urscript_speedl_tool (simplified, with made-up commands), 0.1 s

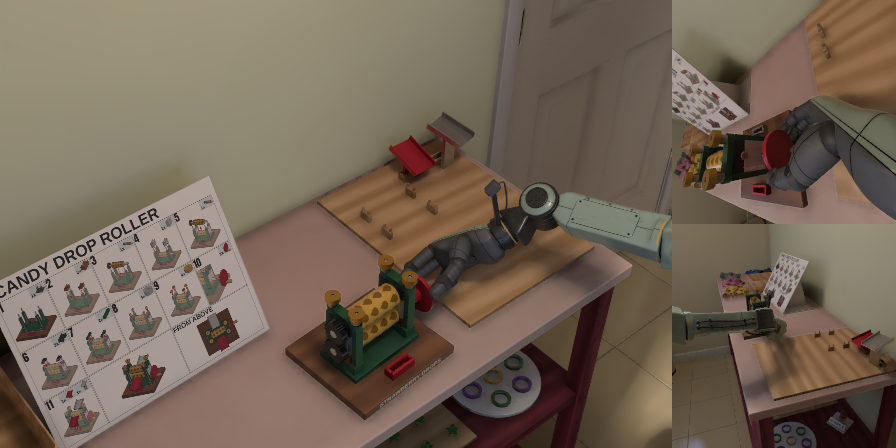R 151 1284 1301, -59 23 -77, -56 57 60, 67, tips 19 14 149, 31 101 150, 7 100 150, -13 52 68. Base. Camera 1358, 0 66 75, 100 0 0

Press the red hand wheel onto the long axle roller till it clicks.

speedl(in_tool([0.004, 0.000, 0.024, 0.00, 0.00, 0.00]), a=5)
rq_move(139)
set_thumb([0.000, 0.000, 0.000])
set_index([0.000, 0.000, 0.000])
set_middle([0.000, 0.000, 0.000])
set_ring([0.000, 0.000, 0.000])
set_base([0.000, 0.000, 0.00])
